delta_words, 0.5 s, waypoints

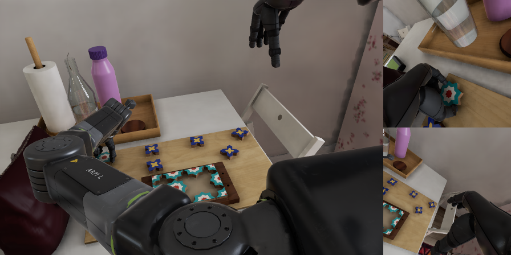R 139 212 570, 0 100 0, -15 0 99, 96, tips 15 -12 123, 21 106 124, 4 106 125, -13 107 122, -28 104 102. L -325 596 711, 0 100 0, 93 0 -37, 29, tips 15 -16 124, 15 -76 125, 7 -44 71, -10 -40 64, -21 -39 57. Base. Camera 621, -3 57 82, 100 6 0

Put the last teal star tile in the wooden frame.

R right 0 L right 10 up 29 near 5 cw 2 close 15t501489499i501511499m500500495r500500495l500500497
